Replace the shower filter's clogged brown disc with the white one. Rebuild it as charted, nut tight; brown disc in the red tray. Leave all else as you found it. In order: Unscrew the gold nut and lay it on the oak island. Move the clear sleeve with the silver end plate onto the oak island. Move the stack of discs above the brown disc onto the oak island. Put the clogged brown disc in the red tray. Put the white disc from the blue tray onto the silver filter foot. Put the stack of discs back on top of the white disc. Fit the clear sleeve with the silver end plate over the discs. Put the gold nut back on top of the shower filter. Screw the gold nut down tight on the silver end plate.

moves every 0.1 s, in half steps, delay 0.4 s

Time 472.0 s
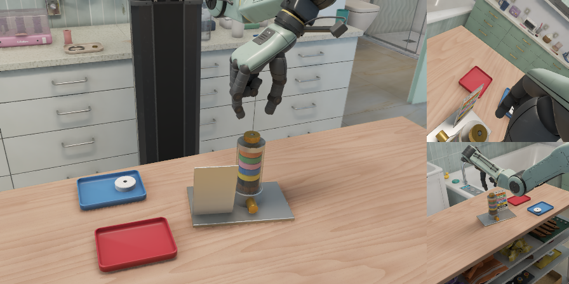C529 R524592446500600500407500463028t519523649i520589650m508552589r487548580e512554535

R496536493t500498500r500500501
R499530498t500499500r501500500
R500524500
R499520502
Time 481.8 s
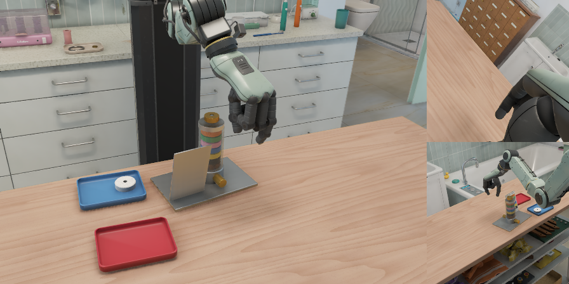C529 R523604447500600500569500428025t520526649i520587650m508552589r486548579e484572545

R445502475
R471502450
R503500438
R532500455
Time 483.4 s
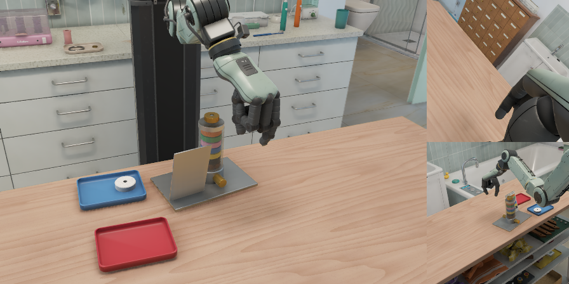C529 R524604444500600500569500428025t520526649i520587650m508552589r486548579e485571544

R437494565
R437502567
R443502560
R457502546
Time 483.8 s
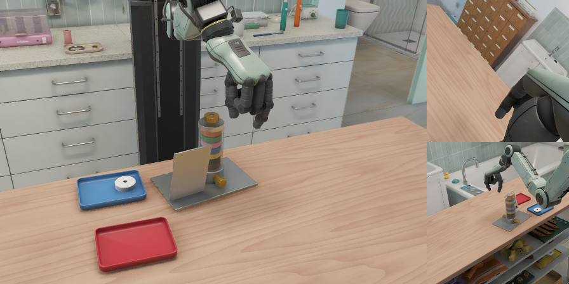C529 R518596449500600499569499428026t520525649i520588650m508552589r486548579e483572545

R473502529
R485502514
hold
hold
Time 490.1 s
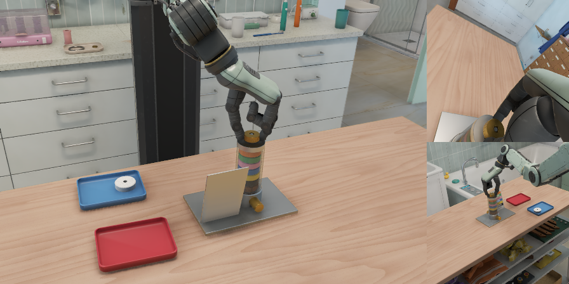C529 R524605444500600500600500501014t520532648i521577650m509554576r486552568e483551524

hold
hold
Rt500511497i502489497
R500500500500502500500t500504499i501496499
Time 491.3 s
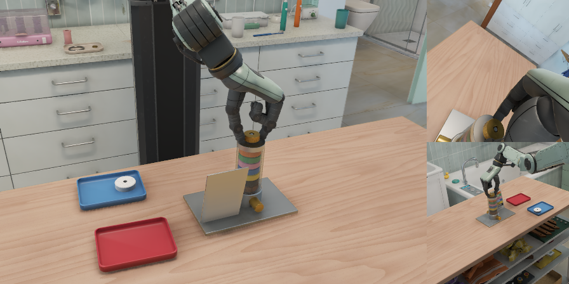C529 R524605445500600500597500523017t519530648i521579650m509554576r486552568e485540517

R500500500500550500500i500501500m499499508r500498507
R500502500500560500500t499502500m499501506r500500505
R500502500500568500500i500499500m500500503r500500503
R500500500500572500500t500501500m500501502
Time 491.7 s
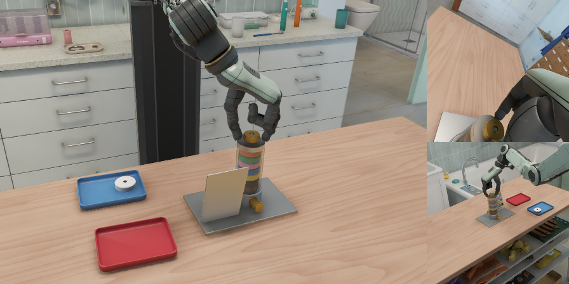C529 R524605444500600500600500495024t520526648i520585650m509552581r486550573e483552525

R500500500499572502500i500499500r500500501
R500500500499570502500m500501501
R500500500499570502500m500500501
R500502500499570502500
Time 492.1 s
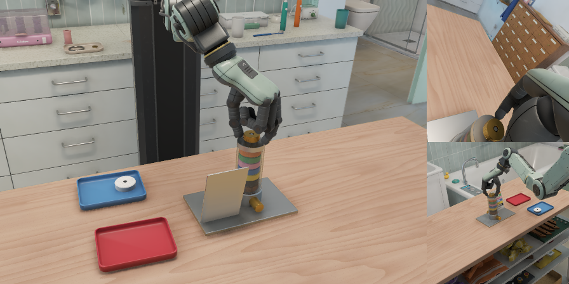C529 R524605444500600500586500449022t519527648i520586650m508552588r486549579e483565537

R500502500498570501500
R500500500499570502500
R500500500500570500500
R501500498499570502500
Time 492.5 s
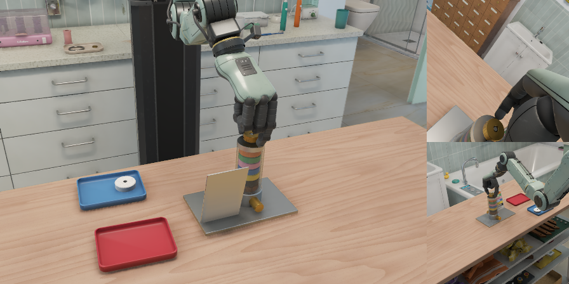C529 R523605444500600500547500412022t519527648i520586650m508552589r486549579e486573547

R500502500501570502500
R500502500501570502500
R500500500501572502500
R502500501501576502500
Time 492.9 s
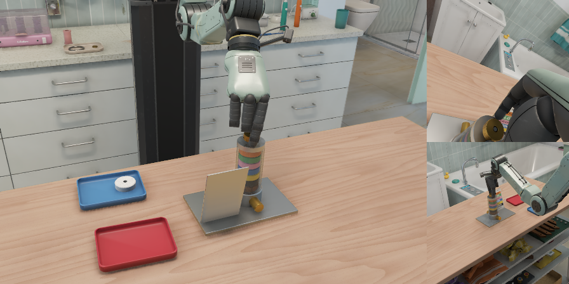C529 R523605444501600500495500400022t519527648i520586650m508552589r486549579e492575552

R502500501501574502500
R499500502501572502500
R499500502502568501500
R500498500502558501500
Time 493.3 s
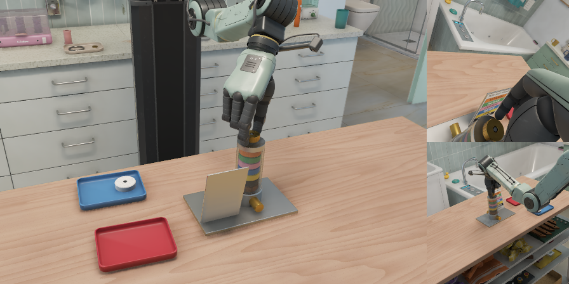C529 R523605444501600499443500418022t519527648i520586650m508552589r486549580e500571548

R500498500502548501500
R500498500502544501500
R500500500502542501500
R499498502502536501500
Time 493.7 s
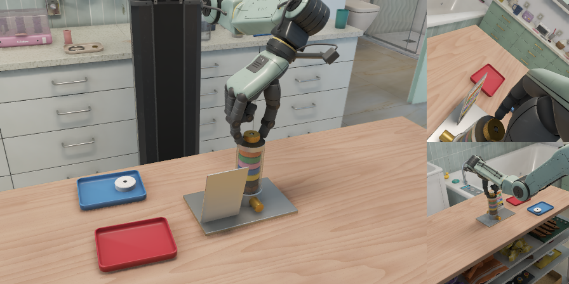C529 R523605444501600499409500459022t519527648i520586650m508552589r486549580e508559539

R499498502500528500500
R500498500500518500500
hold
hold
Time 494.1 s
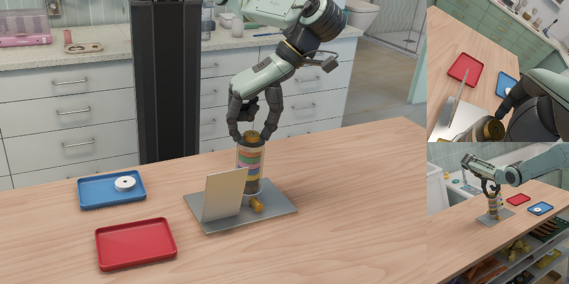C529 R523605444500600500400500491022t519527648i520586650m508552589r486549580e513545529

Rt500499500
Rt500503500i500496500
R500500500500498500500t500504500i500495500
Ri500495500
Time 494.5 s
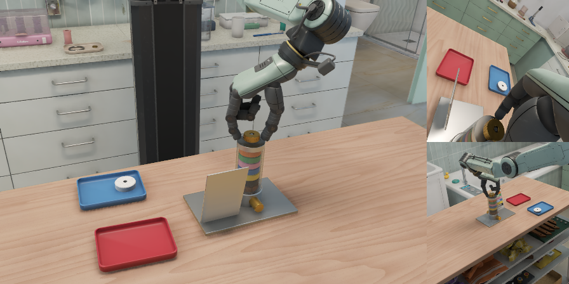C529 R523605445500600500400500502022t519527648i520586650m508552589r486549580e515535524

R500500500500496500500t500504500i501495500
R500500500500496500500t500498500i501495500
R499500502500496500500t500499500i500499500
R500500500500490500500t500505499i500495499m500500499r500500499
R500502500500482500500t500512498i501490497m500500496r500500496
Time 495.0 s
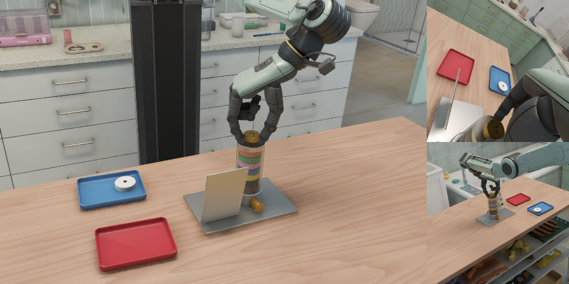C529 R523605445500600500400500501017t519530648i520581650m508552589r486549580e515536524

R500502500500470500500t501515497i502486496
R500500500500460500500t501513497m500500496r500500496
R500500500500456500500t500514497i502486496m500500496r500500497
R498500499500454500500t500513497m500500496r500500497
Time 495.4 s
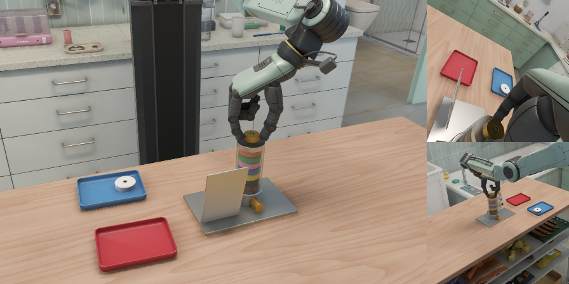C529 R523605445500600500400500495016t520530648i520579650m508552589r486549579e515540526

R500500500498446499500m500500496r500501497
R500500500498436499500m500500496r500501497
R500500500500430500500
R500500500500426500500m500500497r500501497
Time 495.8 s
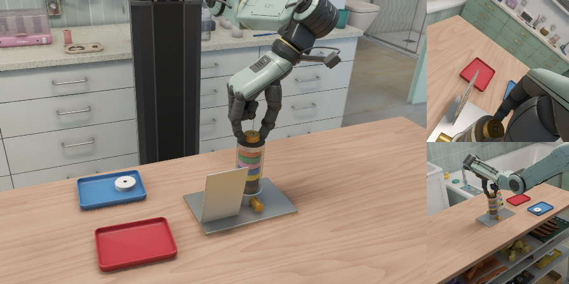C529 R523605445500600501406500465015t520532648i520578650m508552583r486549574e511552534

R500500500500424500500
R500500500498426499500m500501497r500501497
R500500500499428498500
R500500500501428498500
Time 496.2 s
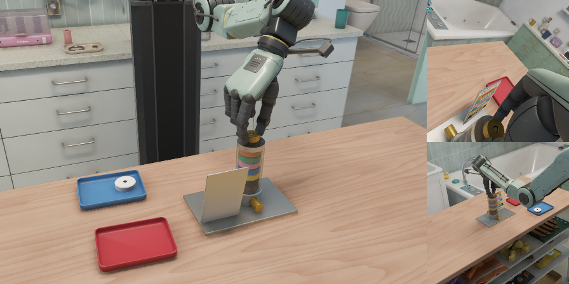C529 R523605444500600501435500424015t520532648i520578650m508552579r486550571e504566544

R501500498501428498500
R501500498501430498500
R500500500501430498500
R500500500501430498500
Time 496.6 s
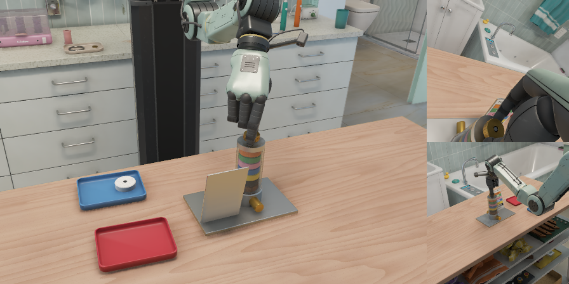C529 R523605444499600500486500401015t521532648i520578650m508553576r486551567e495574551

R500500500501430498500
R500500500502430499500
R501500498502430499500
R500500500502428499500
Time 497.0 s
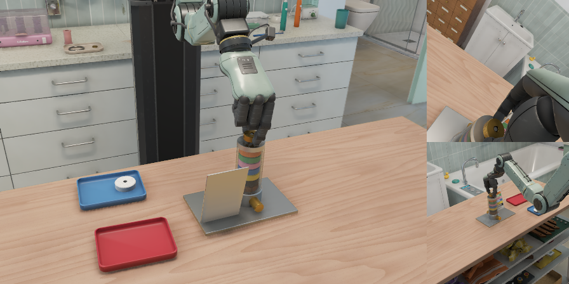C529 R523605444499600500539500408015t520532648i520578650m508553576r486551567e488575550

R500500500502428499500
R500500500502428499500
R500500500502434499500t498513497m500501500r500501500
R500500500502446499500
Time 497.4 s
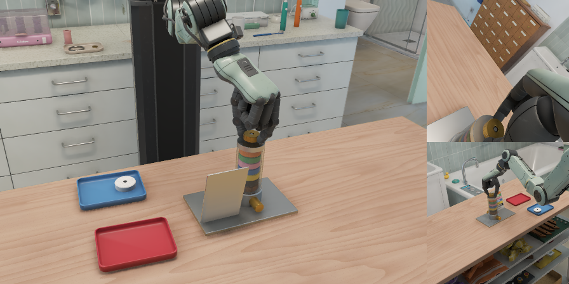C529 R524605444499600499581500442015t521532648i520578650m508553576r486551567e484569542

R500500500502456499500
R500500500502458499500
R500500500502460501500
R500500500502466501500
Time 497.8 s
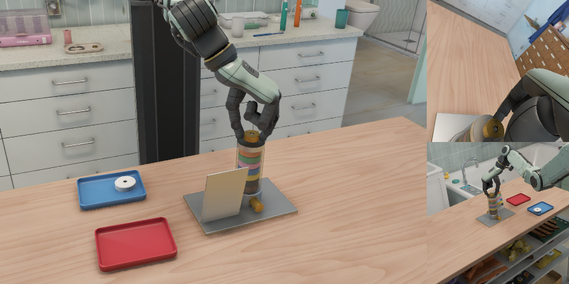C529 R524605444500600499599500489015t521532648i520578650m508554576r486551567e483557529

R500500500502474501500
R500500500502486501500
hold
hold
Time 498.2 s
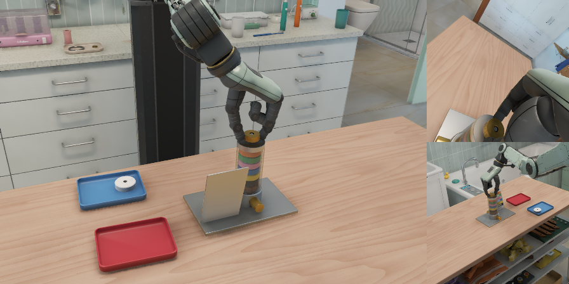C529 R524605444500600499598500520015t520532648i520578650m508554576r486552567e484545520

hold
Rt499507499i501493499
R500500500500502500500t501500500i500499500
R500500500500504500500t500499500i500501500
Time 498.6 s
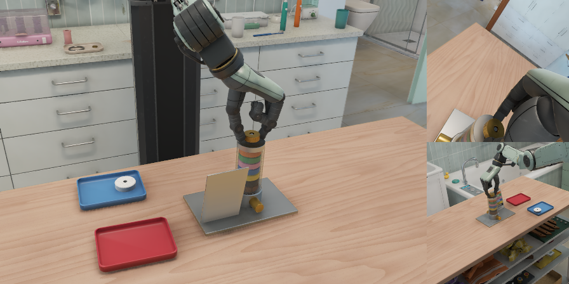C529 R524605444500600499596500529015t520532648i520578650m508554576r486552567e485537515

R500500500502506501500
R500502500502508501500t500499500i500501500
R500502500500514500500
R500500500500526500500t500497500i499503500
R500500500500538500500
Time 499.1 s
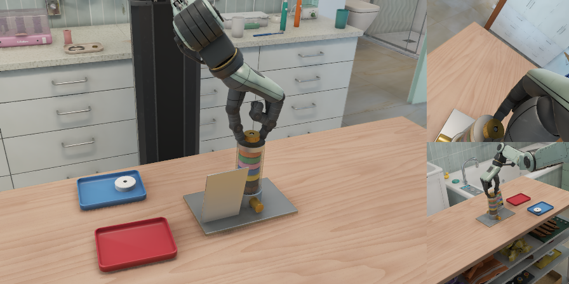C529 R524604444500600500596500527018t520530649i520580650m508554576r486552567e485538516

R500500500498542499500t500498500m500500501r500500501
R500500500498542499500i500502500m500499506r500498505
R500500500500550500500m500499507r500499506
R502502501500562500500m500500507r500499506
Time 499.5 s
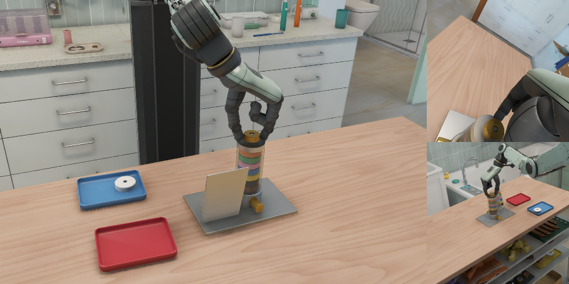C529 R524604444500600500599500511021t520528649i520582650m508554576r486552567e484544520

R502502501500568500500t499500500m500500504r500499506
R500500500500570500500r500499505
R498500499500570500500m499500503r500498505
R500500500500572500500
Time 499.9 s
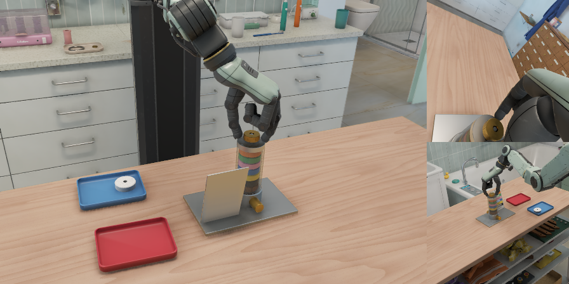C529 R523604444500600500597500474023t520527649i520584650m508553582r486550572e483558530

R500500500499572502500m500500503
R500502500499570502500m500500502
R500502500499568502500m500500502
R500500500499570502500m500500502
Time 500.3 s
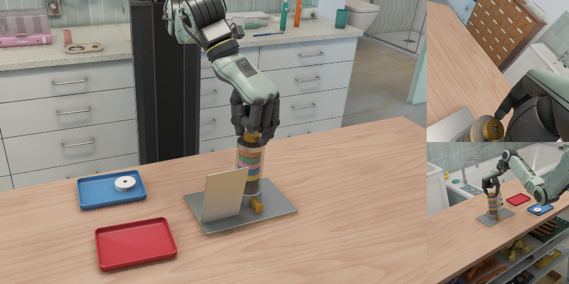C529 R523604444500600501569500428023t519527649i520585650m508553586r486549579e484570542

R500502500499570502500
R500502500499570502500
R502500501501570502500m500500501
R502500501501570502500
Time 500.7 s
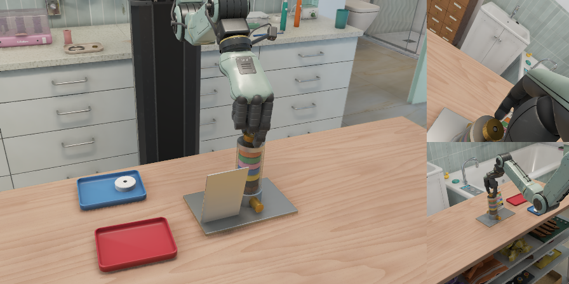C529 R523604444501600500522500402023t519527649i520585650m508553588r486548580e489575550

R500500500501572502500
R499502502501574502500
R502500501501574502500
R502500501501572502500
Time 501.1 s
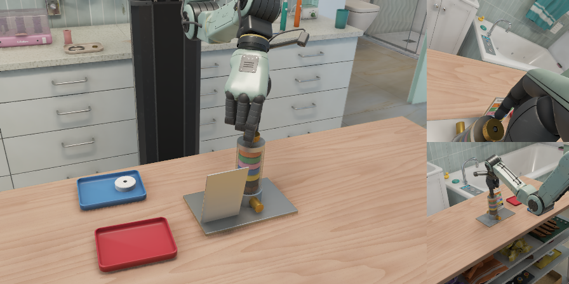C529 R523604444501600500468500405023t519527649i520585650m508553589r486548580e496573551

R499500502501568502500
R499500502502558501500
R500498500502548501500
R500498500502544501500
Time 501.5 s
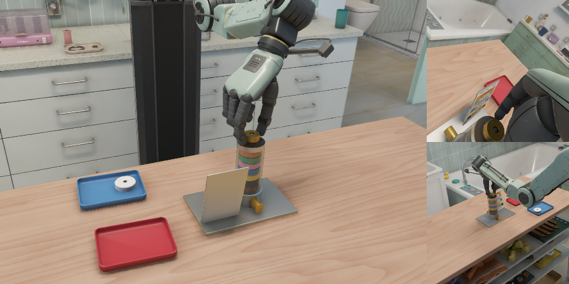C529 R523604444501600499422500437023t519527649i520585650m508553590r486548580e504565544

R500498500502542501500
R499498502500538500500
R499498502500528500500
R500500500502516501500
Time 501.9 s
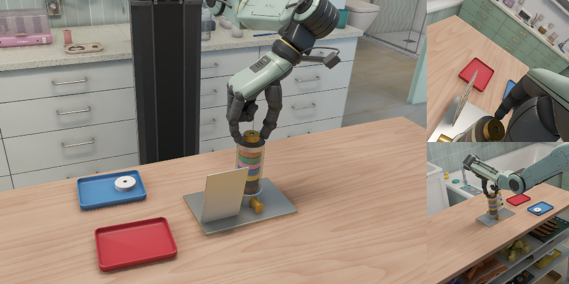C529 R523605444500600500403500475023t519527649i520585650m508553590r486548580e511552534

hold
R500498500500502500500
hold
Ri500499500
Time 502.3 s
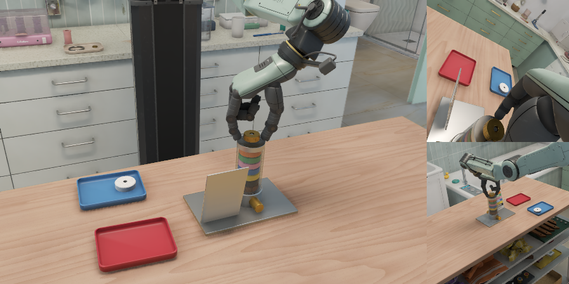C529 R523605445500600500400500500023t519527649i520585650m508553590r486548580e515539526

Rt500504500i500496500
R500500500500498500500t500505500i500494500
Rt500505500i500494500
R499500502500498500500t500504500i501494500
R498500499500496500500t500499500i501494500
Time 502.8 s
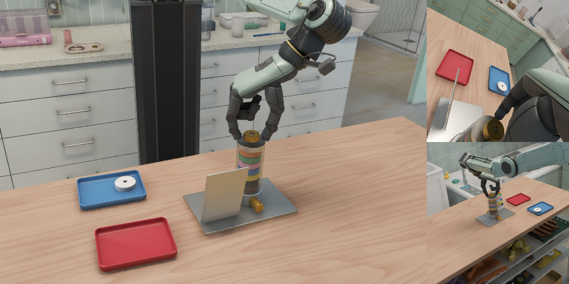C529 R523604445500600500400500502023t519527649i520585650m508553590r486548580e516535524

R498500499500496500500t500504499i501495499m500500499r500500499
R500502500501492498500t501510498i501491497m500500496r500501497
R502502501501486498500t501516496i502487496r500500496
R500500500500476500500m500500496
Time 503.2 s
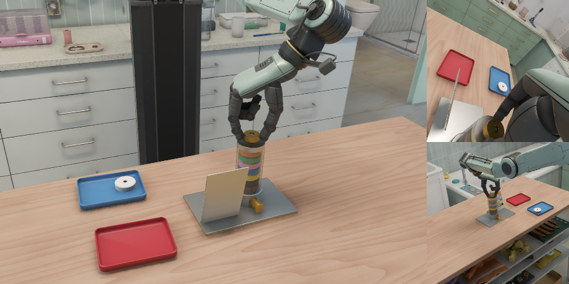C529 R523604445500600500400500501016t520531649i520579651m508553590r486548580e515536525

R500500500500464500500t501515496i502486496m500500496r500500497
R500500500500456500500m500500496r500500497
R500500500498454499500m500500496r500500497
R500500500498450499500t501514497m500500496r500501497
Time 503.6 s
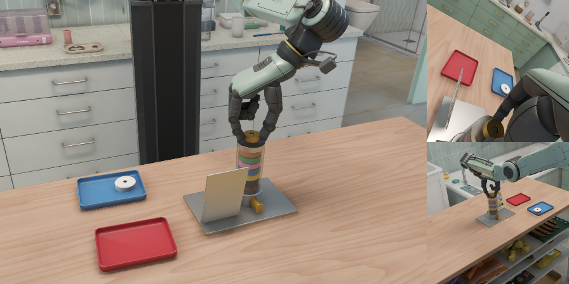C529 R523605445500600500400500494014t520532649i521577650m508553587r486549577e514541527

R500500500500440500500r500501497
R500500500500432500500m500500497r500501497
R500500500500428500500m500500497r500501497
R500500500500426500500
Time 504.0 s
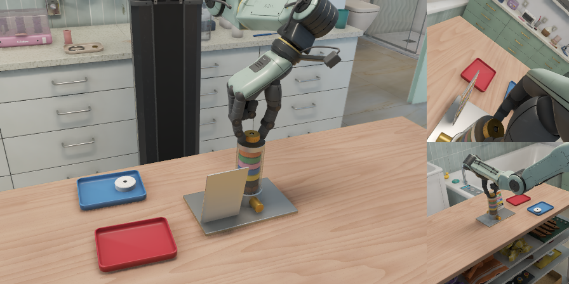C529 R523605444500600500407500464014t520532648i521577650m508553582r486548573e510555535

R500500500498426499500
R500500500499426498500m500501499r500502498
R500500500501428498500
R500502500501428498500
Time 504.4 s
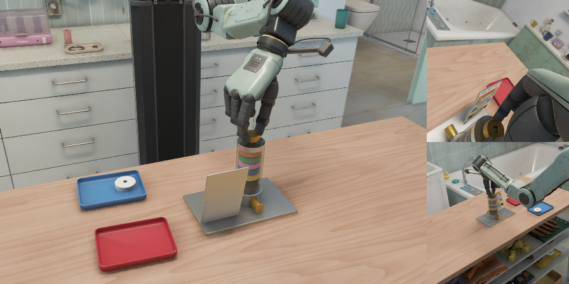C529 R523604444500600501436500423014t519532649i521577650m508553578r486550570e503567545

R500502500501428498500
R500500500501430498500
R500500500501432498500
R500502500501430498500
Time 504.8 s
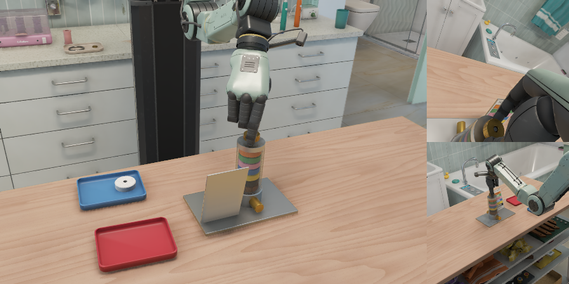C529 R523604444499600500487500401014t520532649i520578650m508554576r486552567e494574551

R500502500502430499500
R500500500502430499500
R500500500502428499500
R500500500502428499500
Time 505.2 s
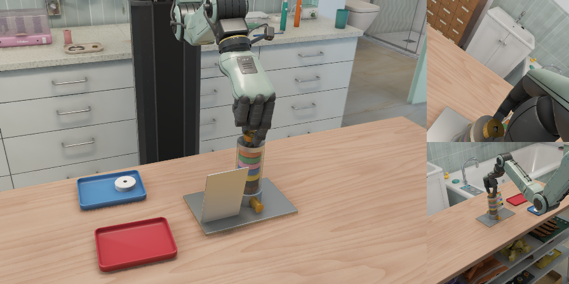C529 R523604444499600499540500409014t519532649i520577650m508554576r486552567e488574549

R500500500502428499500
R500500500502430499500
R500500500502442499500
R500500500502452499500
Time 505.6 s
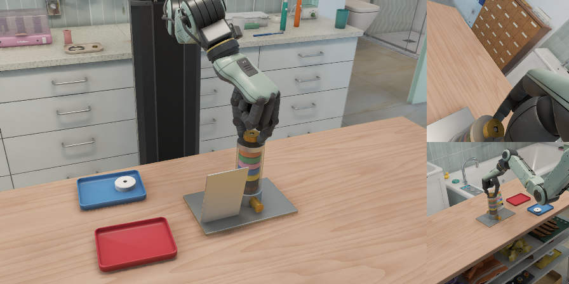C529 R524604444499600499582500443014t520532649i520577650m508554576r486552567e484568540

R500500500502456501500
R500500500502458501500
R500500500502464501500
R500500500502472501500
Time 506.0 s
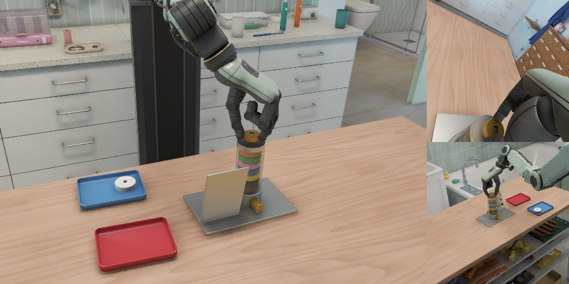C529 R524604444500600499599500490014t520532649i521577650m508554576r486552567e483556528

R499500502502482501500
hold
hold
hold
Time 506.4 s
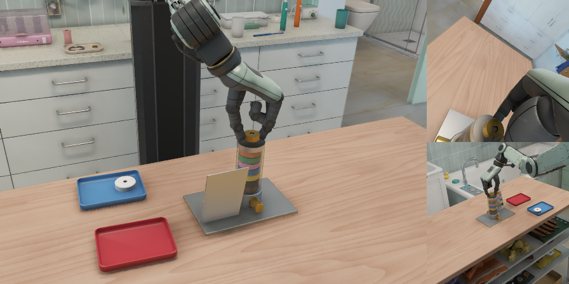C529 R524604444500600499598500521014t520532649i521577650m508554576r486552567e484542518

hold
hold
hold
hold
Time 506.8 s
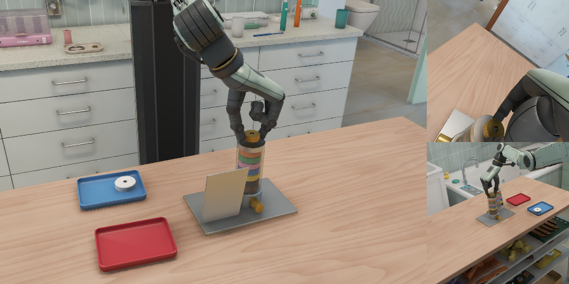C529 R524604444500600499596500529014t520532649i520577650m508554576r486552567e485537516

Rt501510498i501490498
R499500502502502501500t500503499i500497499
R499500502500504500500t500499500i500501500
R500502500500504500500
R500500500500510500500t501499500i500501500
R500500500500518500500t501499500
R500502500500528500500t501497500i500503500
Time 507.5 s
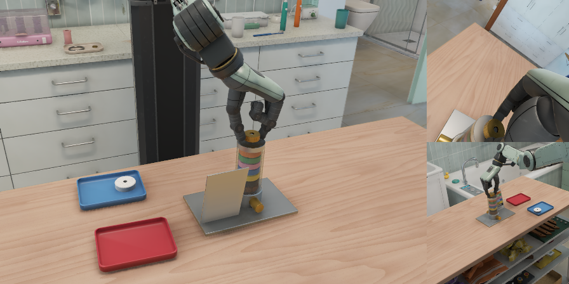C529 R524604444500600500596500528015t519532649i520578650m508554576r486552567e485537515

R501500498500538500500t500494500i499507500m500499504r500498504
R500500500500544500500t500496500m500498508r500498506
R500500500500548500500m500498509r500499506
R500500500500558500500m500500508r500499507
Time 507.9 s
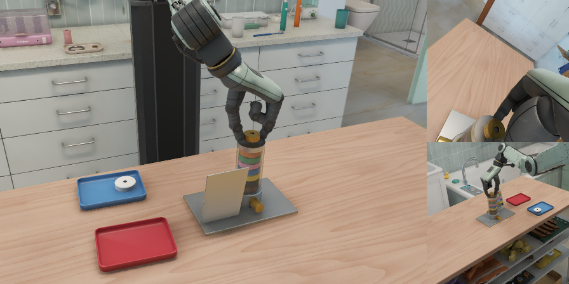C529 R524604444500600500599500517018t519530649i520580650m508554576r486552567e484542518

R500500500498566499500m500500503r500499506
R500500500498572499500m500500503r500498505
R500500500500570500500m499500503r500499503
R500500500500552500500
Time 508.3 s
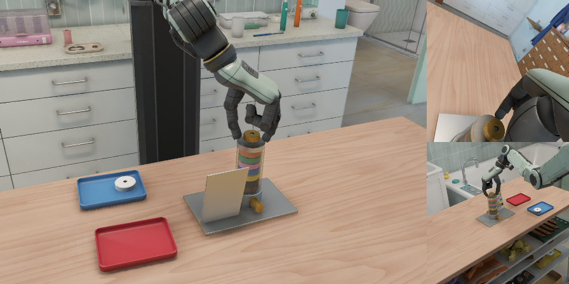C529 R523604444500600500598500481024t519526649i519587650m508552584r486550573e483556528

R502500501499530502500
R500500500499514502500
hold
R500502500
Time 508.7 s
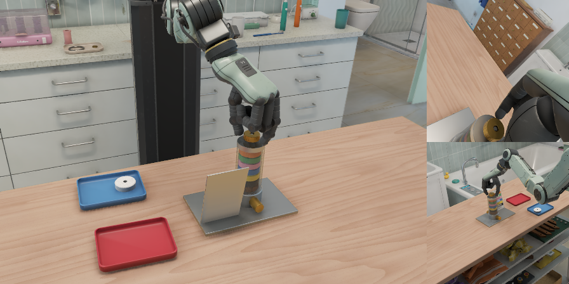C529 R523604444500600500576500435025t519526649i519587650m508552589r486548579e483569541

hold
hold
hold
hold
